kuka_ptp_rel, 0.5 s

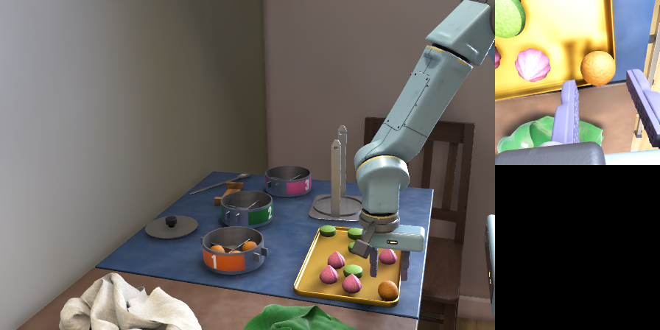R joints -53 34 -14 118 7 35 106, 389 296 59, 0 0 -100, -100 -3 0, 41. Torso joints 464. Camera 290 1201 566, 34 -89 -32, -94 -34 -4

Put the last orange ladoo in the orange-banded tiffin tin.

PTP_REL {A1 1.17, A2 3.16, A3 1.51, A4 0.54, A5 2.71, A6 -4.35, A7 -0.22}
